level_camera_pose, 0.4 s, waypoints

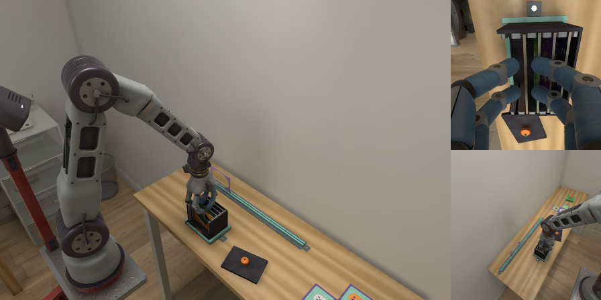R -88 833 820, 0 100 -1, 72 1 69, 13, tips 18 -14 146, 18 14 146, -18 14 146, -18 -14 147. Camera 1767, 0 58 81, 100 1 0
R478708455500600499572501569013t500500500i500500500m500500500r500500500

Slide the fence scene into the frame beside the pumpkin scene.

R481700464500600499572501569021t500496500i500505500m500505500r500495500
